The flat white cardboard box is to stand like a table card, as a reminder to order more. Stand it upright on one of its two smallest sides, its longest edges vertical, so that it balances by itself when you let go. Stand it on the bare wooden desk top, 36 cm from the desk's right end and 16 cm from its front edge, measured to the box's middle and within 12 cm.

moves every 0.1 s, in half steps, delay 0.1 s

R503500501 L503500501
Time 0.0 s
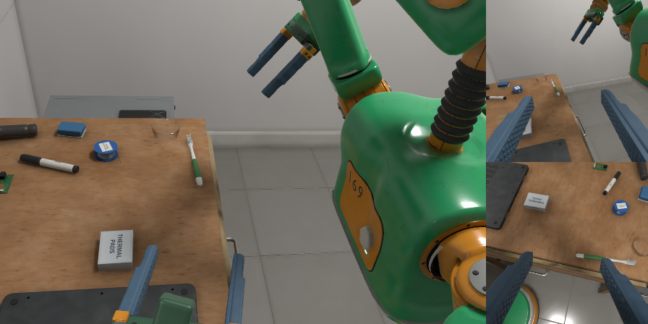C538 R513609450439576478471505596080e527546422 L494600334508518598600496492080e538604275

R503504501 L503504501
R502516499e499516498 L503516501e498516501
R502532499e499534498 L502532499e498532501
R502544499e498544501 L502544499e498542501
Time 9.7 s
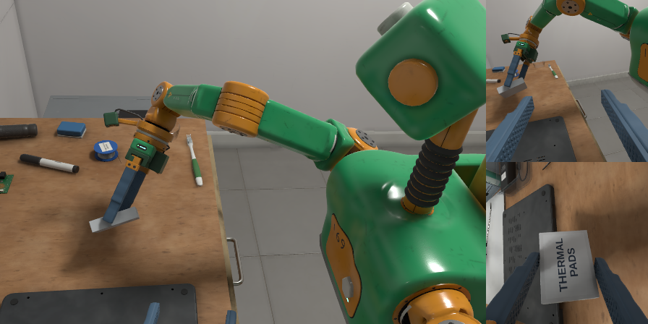C538 R453656398465570438515570570064e506593400 L494625334509518598600496492080e538629275

R500498507464580454500
R502500506462582456497
R500498507462582458500
R500498507460582459497
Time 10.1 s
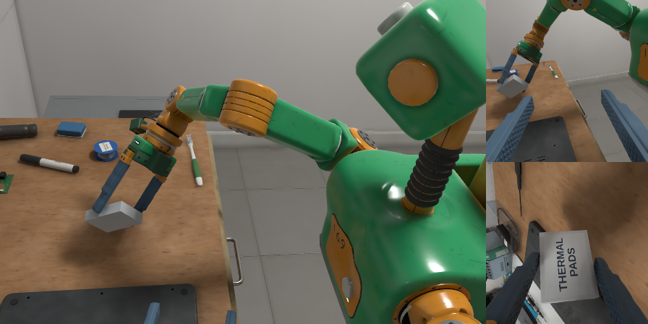C538 R453655399453569445571566522064e509590396 L494625334509518598600496492080e538629275

R502500506457580462500
R500498507453578464500
R501498509457572469497
R504500509460564474500
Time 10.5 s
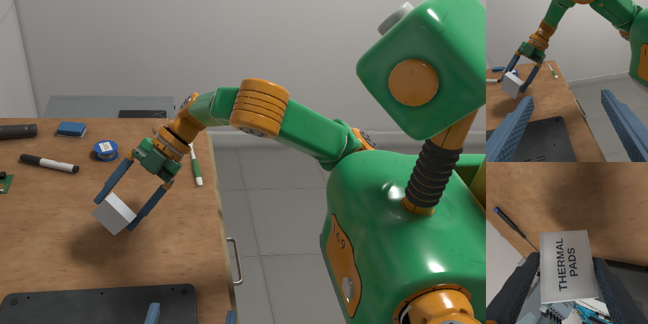C538 R452655401442569456581538455064e512587392 L494625333509518598600496492080e538629275

R509500520468550481500
R518500536477536487500e502486521
R526502555480530489500e498484536
R531506566480530489500
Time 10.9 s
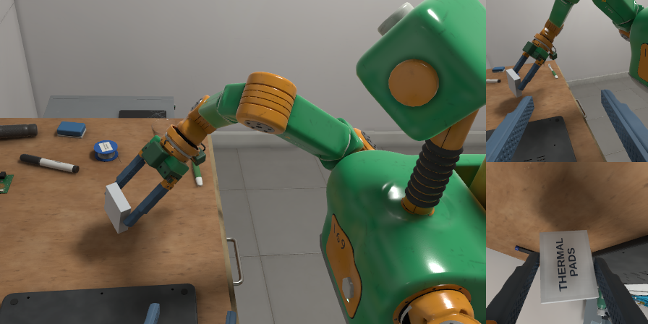C538 R454655406437568463559511420064e514584393 L494625333509518598600496492080e538629275

R533514569480530489500
R531522566482528491500
R525532551482530491500
R517538532482528491500
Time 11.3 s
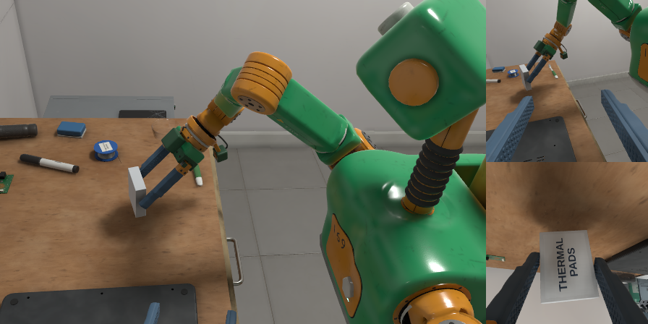C538 R460658420434568467539494408064e512583404 L494625334508518598600496492080e538629275

R509532516485522493500
R505522507491516494500
R504512502
R504504499499502498500
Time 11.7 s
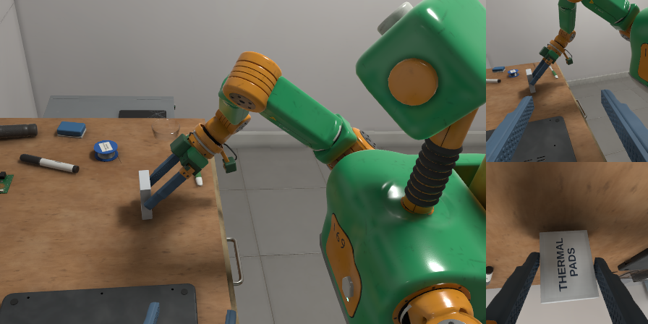C538 R462665425432568471522481404064e509586408 L494625334508518598600496492080e538629275

hold
R502498499
hold
R500502500
R501506502
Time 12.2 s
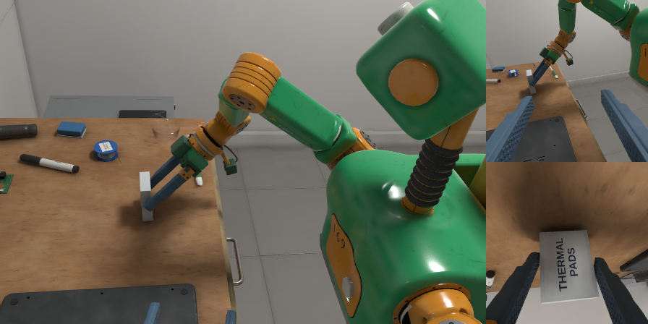C538 R462665425433568472521481404064e509586408 L494625334508518598600496492080e538629275

R503506501498502501500
R502504499
R501506502501500502500
R501506502
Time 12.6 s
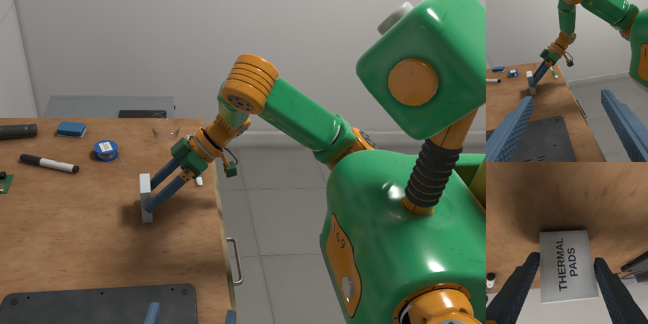C538 R462666425432568472520480404064e508587409 L494625334508518598600496492080e538629275

R502506499
R502508499
R503500501499500498497
hold
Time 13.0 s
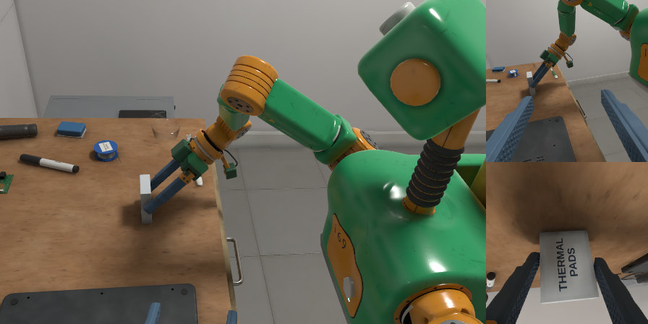C538 R462667425431567472520481404064e508588409 L494625333508518598600496492080e538629275

hold
hold
hold
hold
R502500499500500500516
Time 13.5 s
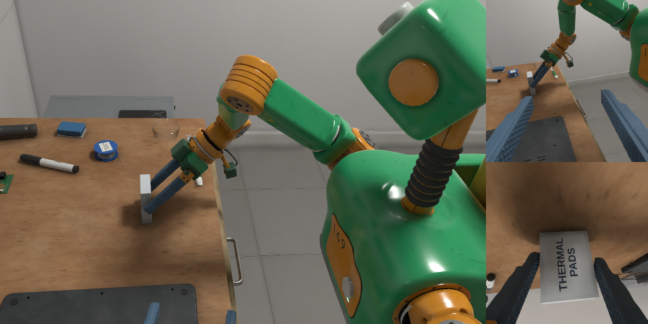C538 R462667425432568472520481404064e508588409 L494625334508518598600496492080e538629275

hold
hold
hold
R508494502
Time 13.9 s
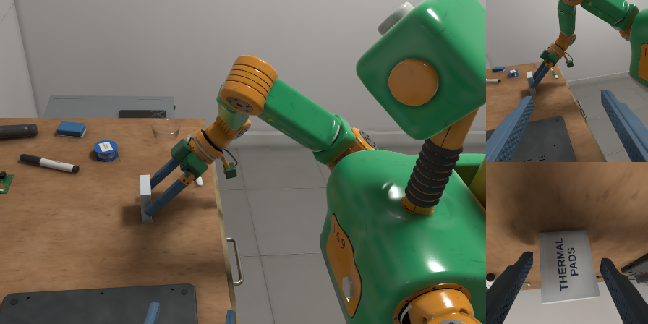C538 R462667425432568472520481404080e508588409 L494625334508518598600496492080e538629275

R519482504
R533466506
R548448510
R554434512
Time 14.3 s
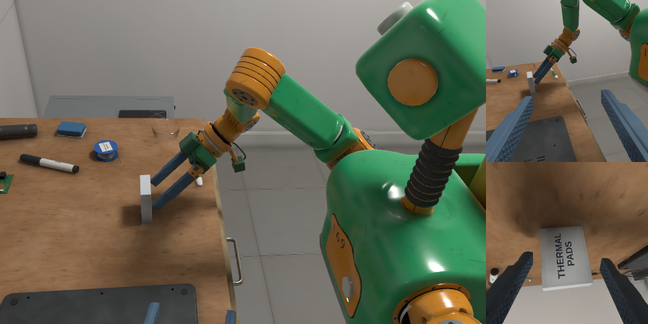C538 R468661426432568472520481404080e510584409 L494625334509518598600496492080e538629275

R554426512498500501500
R547430509
R533442506
R519460504
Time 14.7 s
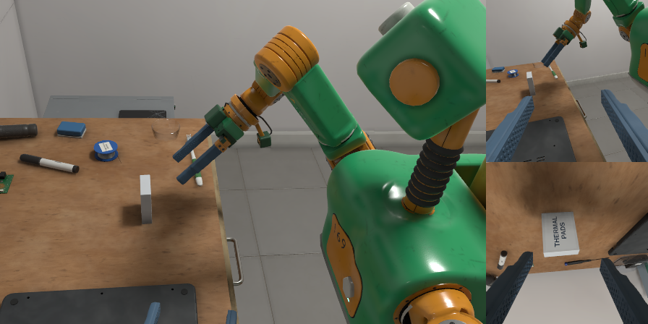C538 R479646428432568473520481404080e520574406 L494625334509518598600496492080e538629275

R509482503
hold
hold
hold
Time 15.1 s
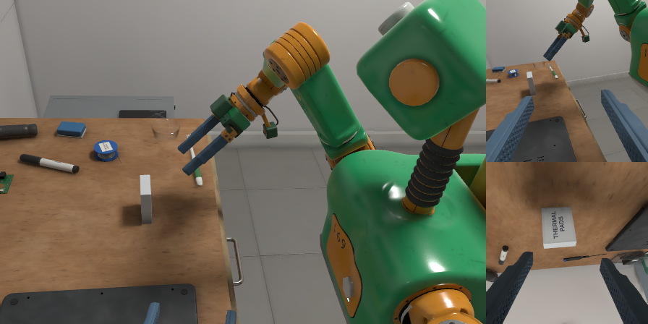C538 R480642429432568472520481404080e523572405 L494625334509518598600496492080e538629275

hold
hold
R500500500
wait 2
R501500502
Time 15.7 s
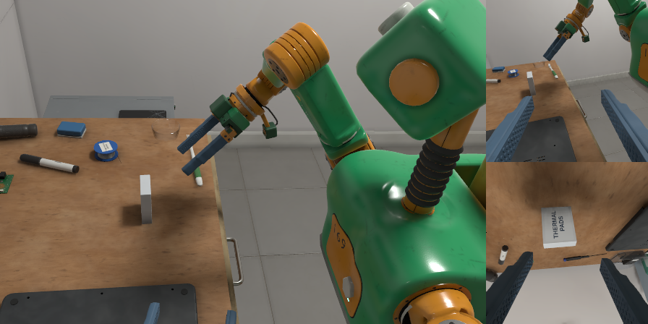C538 R480642429432568472520481404080e523572405 L494625334508518598600496492080e538629275

hold
hold
hold
hold
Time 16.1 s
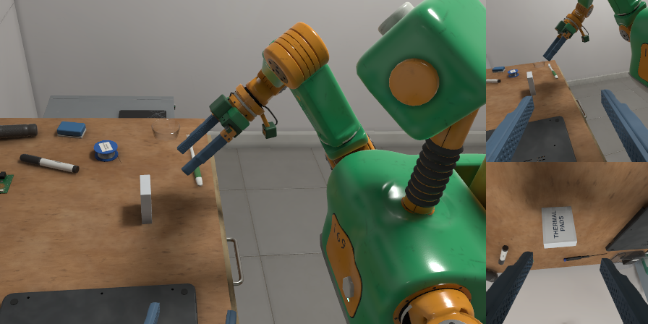C538 R480642429432568472520481404080e523572405 L494625334508518598600496492080e538629275

hold
hold
hold
hold
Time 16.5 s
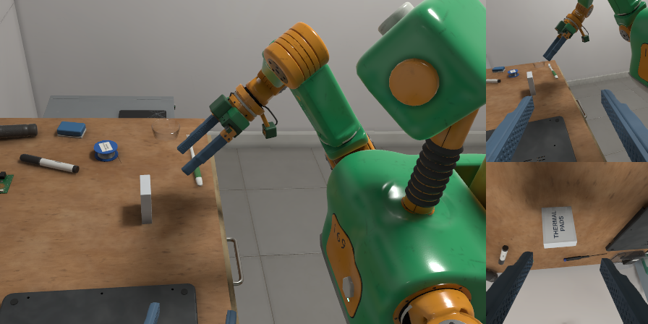C538 R480642429432568472520481404080e523572405 L494625334508518598600496492080e538629275

done
